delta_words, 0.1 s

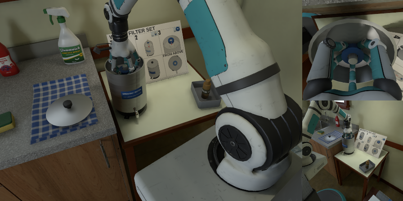R -132 521 742, 0 100 0, 60 0 80, 50, tips 0 -32 146, 31 -10 146, 20 27 146, -20 27 146, -31 -10 146. Base. Camera 741, -2 69 72, 100 4 0

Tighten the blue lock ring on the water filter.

R up 1 away 1 cw 16 close 15t500531482i460513472m474464471r525466472l541513472 B500500500
